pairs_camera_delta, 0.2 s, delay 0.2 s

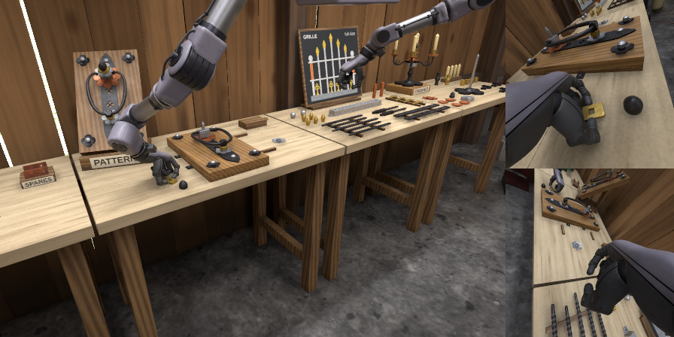R 393 -323 1329, 2 90 43, -99 -3 12, 7, tips 16 31 109, 22 61 110, 5 44 74, -11 40 66, -27 37 60. L -279 45 1097, 25 91 32, -36 40 -84, 13, tips 16 -25 108, 22 -63 110, 5 -44 74, -11 -40 66, -27 -38 59. Base. Camera 1323, -3 -90 -43

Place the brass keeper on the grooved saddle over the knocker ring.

R: position x=+0 y=+0 z=+0 grip=-1 thumb thumb_x=+0 thumb_y=+1 thumb_z=+0 index index_x=+0 index_y=+0 index_z=+0 middle middle_x=+0 middle_y=+0 middle_z=-1 ring ring_x=+0 ring_y=+0 ring_z=-1 little little_x=+0 little_y=+1 little_z=-1 | L: position x=-1 y=-14 z=-7 grip=-13 thumb thumb_x=+1 thumb_y=-10 thumb_z=-3 index index_x=-1 index_y=+9 index_z=-5 middle middle_x=+0 middle_y=+0 middle_z=-4 ring ring_x=+0 ring_y=+0 ring_z=-5 little little_x=+0 little_y=+0 little_z=-3 | base forward=+0 left=+0 turn_left=+0.0
